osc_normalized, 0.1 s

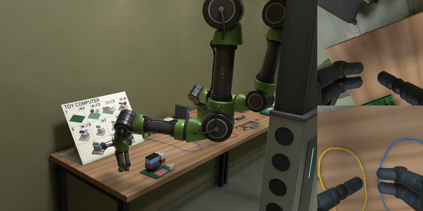R 469 -285 71, 0 0 -100, 9 100 0, 19, tips 0 -19 129, 12 17 130, -12 18 131. L 447 330 67, 0 0 -100, 90 -44 0, 19, tips 0 19 129, 12 -18 131, -12 -17 130. Base. Camera -494 1161 672, 64 -72 -26, -74 -67 2

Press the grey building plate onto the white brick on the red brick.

[0.009, -0.174, -0.029, 0.011, -0.005, -0.100, 0.69, 0.000, 0.000, 0.000, 0.000, 0.000, 0.000, 0.000, 0.000, 0.000, 0.000, 0.000, 0.000, 0.000, 0.000, 0.000, 0.69, 0.000, 0.000, 0.000, 0.000, 0.000, 0.000, 0.000, 0.000, 0.000, 0.000, 0.000, 0.000]
